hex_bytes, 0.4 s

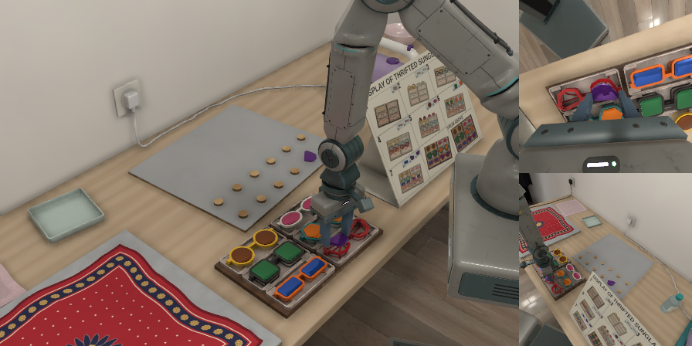R 147 883 971, 1 100 0, -82 1 -58, 47. Base. Camera 1719, -1 59 81, 100 2 0

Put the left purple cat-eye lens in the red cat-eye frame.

7FE7FC864800800800A98800800800
